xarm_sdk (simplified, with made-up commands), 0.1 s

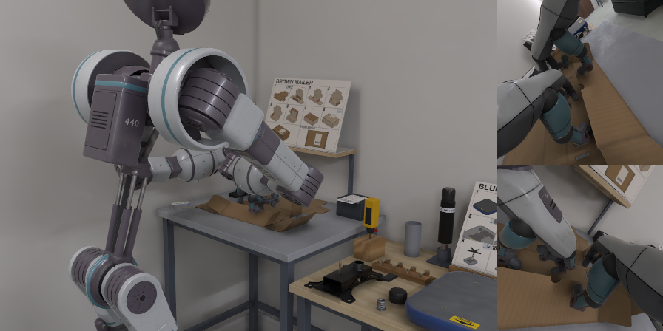R 704 242 45, 21 -4 -98, 94 -28 21, 30, tips 24 24 135, 24 95 139, 9 54 93. L 720 341 14, 11 -1 -99, -11 99 -2, 40, tips 22 -17 143, 22 -99 145, 8 -55 93. Base. Camera -731 -1122 637, 69 70 -21, 71 -70 0
right.set_servo_cartesian([703.6, 242.2, 45.3, 167.8, -1.4, 73.7])
right.set_gripper_position(214)
right.move_thumb(24.2, 24.3, 135.3)
right.move_index(23.6, 95.1, 138.7)
right.move_middle(8.7, 54.2, 92.8)
left.set_servo_cartesian([719.6, 341.0, 14.4, -178.9, 6.1, -173.8])
left.set_gripper_position(282)
left.move_thumb(22.5, -17.2, 143.4)
left.move_index(22.1, -99.3, 145.5)
left.move_middle(8.0, -54.8, 92.7)
base.move(0.0, 0.0, 0.0)

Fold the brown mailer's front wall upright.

right.set_servo_cartesian([707.4, 243.9, 33.7, 166.8, -0.8, 73.3])
right.set_gripper_position(239)
right.move_thumb(28.0, 20.2, 138.3)
right.move_index(23.7, 95.1, 138.6)
right.move_middle(7.9, 54.2, 93.0)
left.set_servo_cartesian([719.6, 341.7, -3.6, -178.9, 5.6, -173.9])
left.set_gripper_position(283)
left.move_thumb(24.0, -17.2, 144.2)
left.move_index(22.1, -99.4, 145.4)
left.move_middle(8.1, -54.9, 92.7)
